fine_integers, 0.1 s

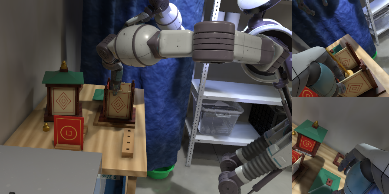R 730 44 1131, 0 0 -100, 95 32 0, 55, tips 21 20 153, 30 96 155, 6 96 155. L 693 338 963, 0 -3 -100, -32 95 -2, 0, tips 21 -46 153, 29 -67 154, 5 -67 154. Base. Camera 232 1475 1410, 25 -90 -35, -95 -30 10
73033,4387,113091,-18285,-25521,63,5482,2131,2040,15342,3030,9571,15507,565,9554,15462,69254,33801,96316,5149,-30915,414,44,2078,-4610,15268,2931,-6667,15418,550,-6720,15393,0,0,0

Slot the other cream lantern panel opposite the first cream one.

73046,4383,113068,-18283,-25518,63,5521,2151,2059,15343,3027,9575,15505,568,9557,15458,69264,33796,96330,5152,-30919,414,164,2087,-4632,15258,2931,-6730,15461,557,-6763,15400,10,-1,0
